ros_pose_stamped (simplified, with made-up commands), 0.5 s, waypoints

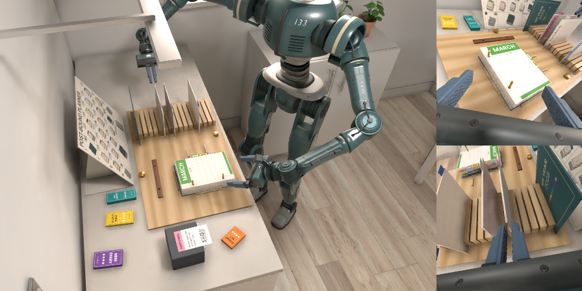R 404 -472 164, 41 67 -62, 85 -52 0, 9. L 548 146 149, 24 -85 -46, -95 -30 7, 110. Base. Camera 1266 677 1199, -53 -46 -72, -67 74 2
right_pose: {position: {x: 0.4040, y: -0.4721, z: 0.1643}, orientation: {x: -0.785, y: -0.438, z: -0.381, w: 0.214}}
right_gripper: {position: 0.0092}
left_pose: {position: {x: 0.5477, y: 0.1459, z: 0.1489}, orientation: {x: 0.702, y: -0.489, z: 0.400, w: 0.329}}
left_gripper: {position: 0.1100}
base: {forward: 0.0000, left: 0.0000, turn_left: 0.000}

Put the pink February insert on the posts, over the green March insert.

right_pose: {position: {x: 0.4179, y: -0.4441, z: 0.1414}, orientation: {x: -0.785, y: -0.440, z: -0.386, w: 0.200}}
right_gripper: {position: 0.0096}
left_pose: {position: {x: 0.5478, y: 0.1460, z: 0.1487}, orientation: {x: 0.702, y: -0.489, z: 0.400, w: 0.329}}
base: {forward: 0.0001, left: -0.0001, turn_left: 0.000}
